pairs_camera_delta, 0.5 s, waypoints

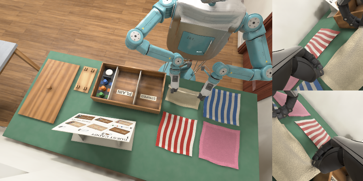R 255 -13 1036, 4 39 92, -11 92 -39, 0, tips 16 45 122, 21 58 125, 5 55 124. L 432 34 1010, 3 40 92, 44 -83 35, 0, tips 17 -45 123, 21 -59 125, 4 -54 123. Base. Camera 1063, -4 -37 -93

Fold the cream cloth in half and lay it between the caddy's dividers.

R: position x=+1 y=-17 z=-40 grip=+1 thumb thumb_x=+3 thumb_y=+21 thumb_z=-11 index index_x=-1 index_y=-17 index_z=-7 middle middle_x=+0 middle_y=-6 middle_z=-3 | L: position x=-1 y=-15 z=-41 rotation rx=+0.1 ry=+0.0 rz=+0.0 thumb thumb_x=+1 thumb_y=-21 thumb_z=-11 index index_x=-1 index_y=+19 index_z=-8 middle middle_x=+0 middle_y=+5 middle_z=-2 | base forward=+0 left=+0 turn_left=+0.0
